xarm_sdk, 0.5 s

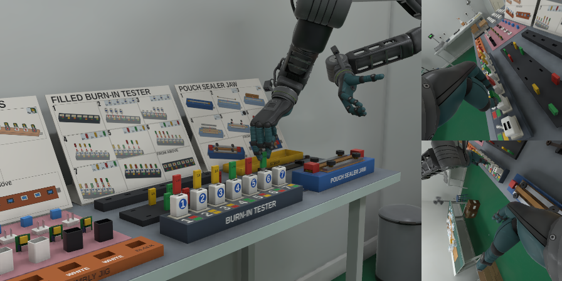R -13 -21 257, -84 54 2, 38 62 -68, 96, tips 15 -12 123, 21 106 124, 4 106 125, -13 107 122. L 199 316 126, 0 1 -100, -35 -94 -1, 5, tips 15 -33 123, 16 -61 124, 7 -45 64, -10 -42 56. Base. Camera -150 1523 391, 37 -91 -18, -93 -37 0
right.set_servo_cartesian([-13.3, -20.5, 256.8, -88.4, -47.0, 56.3])
right.set_gripper_position(850)
right.move_thumb(14.9, -12.1, 123.1)
right.move_index(21.1, 105.7, 124.2)
right.move_middle(3.9, 106.4, 125.3)
right.move_ring(-12.5, 106.7, 121.6)
left.set_servo_cartesian([199.0, 315.8, 125.5, -179.6, 0.0, -20.2])
left.set_gripper_position(42)
left.move_thumb(15.2, -33.2, 123.4)
left.move_index(15.5, -61.1, 124.4)
left.move_middle(6.7, -44.7, 63.7)
left.move_ring(-10.0, -42.3, 56.4)
base.move(0.0, 0.0, 0.0)

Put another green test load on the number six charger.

right.set_servo_cartesian([-13.1, -20.5, 256.7, -88.4, -47.0, 56.2])
right.move_thumb(14.9, -12.0, 123.1)
right.move_index(21.1, 105.6, 124.2)
right.move_middle(3.9, 106.3, 125.3)
right.move_ring(-12.6, 106.7, 121.6)
left.set_servo_cartesian([199.4, 315.6, 119.0, -180.0, -0.8, -20.2])
left.set_gripper_position(0)
left.move_thumb(16.3, -45.4, 119.5)
left.move_index(17.2, -49.1, 120.5)
left.move_middle(6.7, -44.2, 63.9)
left.move_ring(-10.0, -42.4, 56.4)
base.move(0.1, 0.2, 0.0)
